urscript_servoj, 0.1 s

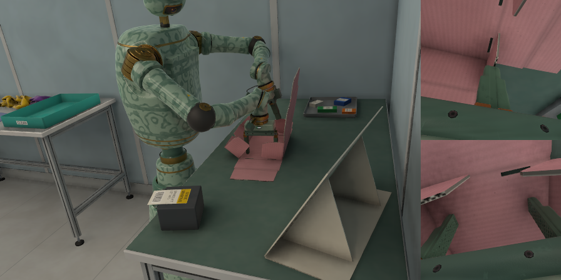R joints 64 24 -81 96 94 -107 12, 436 -83 15, 0 0 -100, -100 -2 0, 100. L joints 86 33 -100 111 85 -92 112, 470 115 88, 31 1 -95, -1 100 0, 0. Torso joints 344. Base. Camera 726 -1304 595, -35 86 -38, 94 33 -12
servoj([1.1131, 0.4214, -1.4083, 1.6696, 1.6401, -1.8667, 0.2160]) # right
rq_move(24) # right
servoj([1.5028, 0.5723, -1.7437, 1.9414, 1.4832, -1.6010, 1.9593]) # left
rq_move(255) # left
set_torso([0.344])
set_base([0.000, 0.000, 0.0000])

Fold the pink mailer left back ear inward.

servoj([1.1064, 0.4227, -1.4104, 1.6689, 1.6299, -1.8594, 0.2119]) # right
rq_move(42) # right
servoj([1.4955, 0.5688, -1.7445, 1.9256, 1.4790, -1.5932, 1.9469]) # left
set_base([0.000, 0.000, -0.0002])
